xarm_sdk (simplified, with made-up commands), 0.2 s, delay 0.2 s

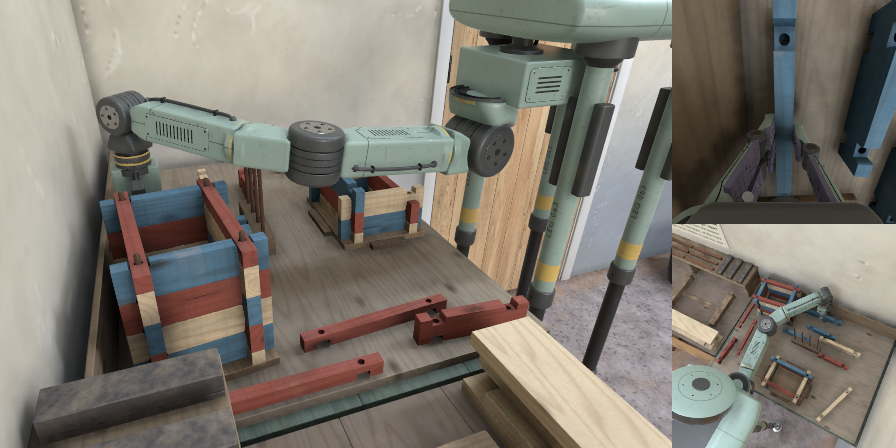R 878 -170 865, 0 0 -100, -100 -4 0, 20. Base. Camera 825 762 1340, -32 -82 -47, -93 36 1
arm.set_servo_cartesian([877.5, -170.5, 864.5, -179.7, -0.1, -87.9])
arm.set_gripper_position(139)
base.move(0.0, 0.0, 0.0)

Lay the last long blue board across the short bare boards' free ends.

arm.set_servo_cartesian([852.9, -175.2, 908.1, -179.7, -0.1, -87.9])
arm.set_gripper_position(69)
base.move(-0.1, -0.2, 0.0)
